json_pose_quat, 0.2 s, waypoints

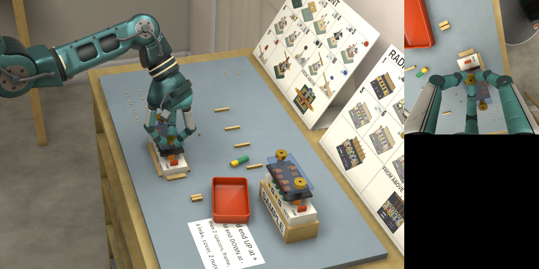R 505 -169 940, -1 0 -100, -23 97 0, 17, tips 0 -18 153, 14 8 152, -14 8 152. Base. Camera -174 -954 1737, 56 57 -61, 72 -69 2
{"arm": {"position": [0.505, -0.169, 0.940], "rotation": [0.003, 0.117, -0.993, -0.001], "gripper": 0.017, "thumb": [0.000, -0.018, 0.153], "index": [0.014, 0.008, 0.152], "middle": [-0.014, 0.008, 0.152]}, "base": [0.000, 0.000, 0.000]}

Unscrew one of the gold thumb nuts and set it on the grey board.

{"arm": {"position": [0.505, -0.168, 0.940], "rotation": [0.001, 0.354, -0.935, -0.001], "gripper": 0.002, "thumb": [0.000, -0.005, 0.147], "index": [0.001, 0.001, 0.145], "middle": [-0.001, 0.001, 0.145]}, "base": [0.000, 0.000, 0.001]}
